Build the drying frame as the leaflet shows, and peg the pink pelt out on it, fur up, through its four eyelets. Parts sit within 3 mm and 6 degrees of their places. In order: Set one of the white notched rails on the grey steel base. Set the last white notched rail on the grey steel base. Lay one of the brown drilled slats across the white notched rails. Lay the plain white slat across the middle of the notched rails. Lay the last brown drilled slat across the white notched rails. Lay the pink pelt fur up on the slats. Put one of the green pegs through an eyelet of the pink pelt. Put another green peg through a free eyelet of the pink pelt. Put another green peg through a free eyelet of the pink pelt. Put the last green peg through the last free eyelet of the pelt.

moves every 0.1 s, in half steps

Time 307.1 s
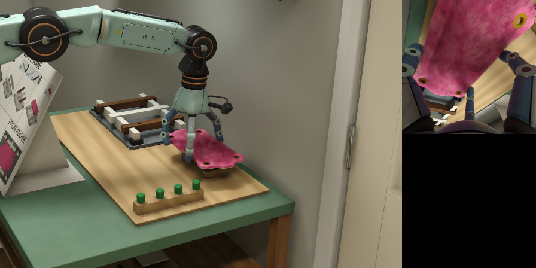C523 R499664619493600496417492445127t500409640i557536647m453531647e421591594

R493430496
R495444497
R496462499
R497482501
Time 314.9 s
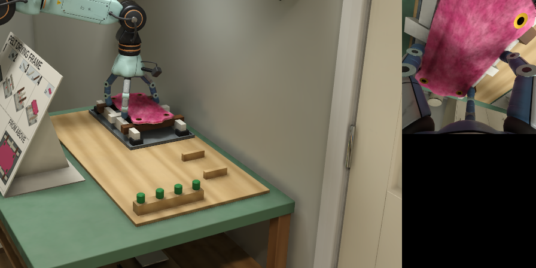C523 R455667687495600498415495447127t500411642i557537646m453533647e377591661

R502506501501500496500
R502508501
R502510501
hold
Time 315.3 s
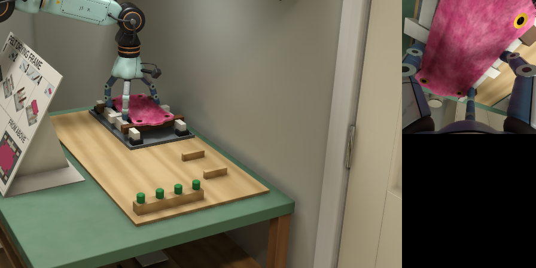C523 R455668687497600499415496447127t500411642i557537646m453534646e376589661

R500504500498500499500t500507503m501497500
hold
R500504500
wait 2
Rt500497498i498499501m494504499
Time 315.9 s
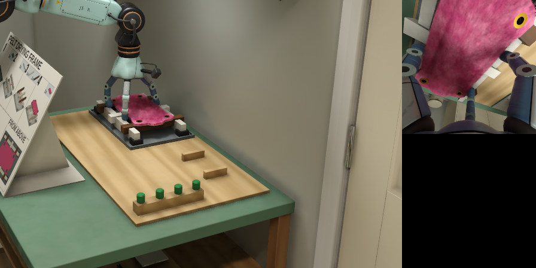C523 R455668687497600498415496447128t500411642i557537646m453533646e376589661

Rt500492495
Rt500492495
Rt500492495i498498502m494503499
Rt500496498m495502500
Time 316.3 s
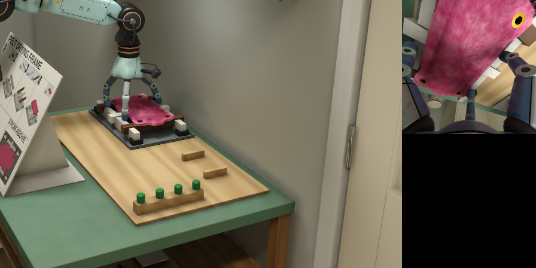C523 R455668687497600498415496447137t500402636i557537647m447537645e376589661

Rm497501500
Rt500499500i500499501m498500501
Rt500498499i502499501m499499501
Rt500497498i504500500
Rt500497498i506502499
Rt500497498i507503498m497499500
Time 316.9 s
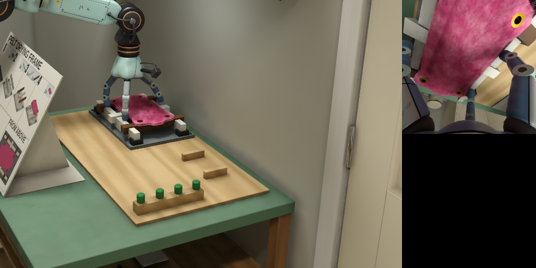C523 R455668687497600497415496447141t500397634i559537648m447537646e376589661

Ri506504498m496499500
Rt500493495i506504498m492502500
R499498502t500494496i504503500m492502500
R499490502i503502500m491503499
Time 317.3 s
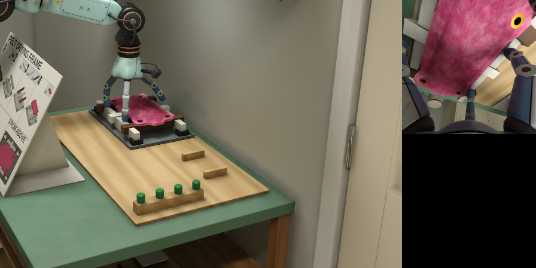C523 R455668687497600498415496447142t500391630i566541646m446537647e376589661

R501478503m489504498
R501468503m488506497
R500460500t500505504i501499500m496501500
R498460499t500508506m502497501
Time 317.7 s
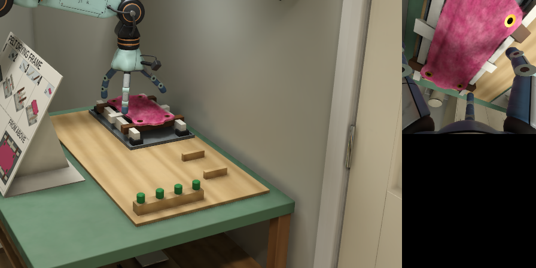C523 R455661687497600498415497447142t500391630i568542647m435542645e375586661

R498472499t500508506m504495502
Rt500506504i501499500m503495501
Rt500504503
hold
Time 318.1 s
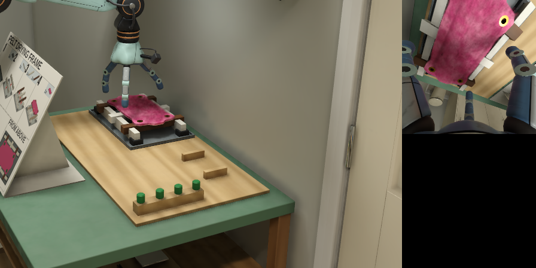C523 R455658687497600498415496447142t500399636i569541647m438536646e375584661

R500500500t500516508i495496500m505496500
R500492500t500530510i490494500m511493500
R500484500i490494500m511494500
R500478500t500518503i490494500m511494500
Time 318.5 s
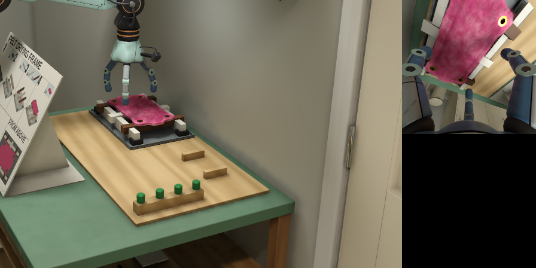C523 R455656687497600498415497447121t500425646i560535647m447530646e375583660

R500480500t500509501i490494500m511494501
R500488500t500506500i490494500m511494500
Rt500506500i490494500m511494500
Rt500507500i490494500m510494500
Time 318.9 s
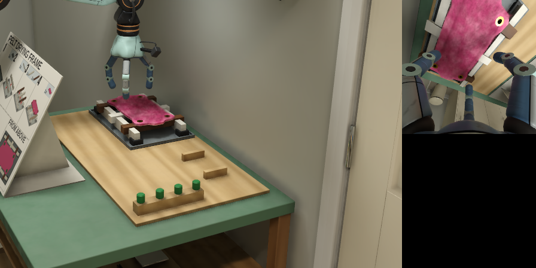C523 R455653687497600498415497447096t500436647i549528647m459524647e375582660

Rt500510500i490494500m510494500
Rt500511500i490494500m510494500
Rt500511500i490494500m511494500 B500499500
Rt500510500i490494500m510494500 B500496500
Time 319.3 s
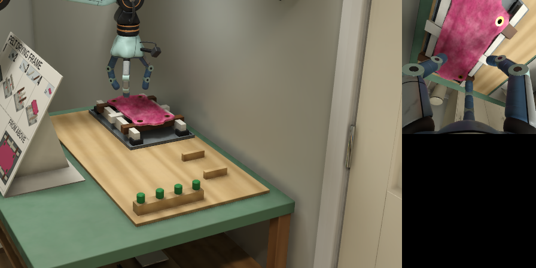C523 R455653687497600498415496447070t500448647i537521647m471517647e375582660

Rt500511500i489494500m505497500 B500492500
Rt500512500i489494500m504498500 B501487500
Rt500512500i494497500 B501483500
Rt500513500i495497500m501499500 B501479500
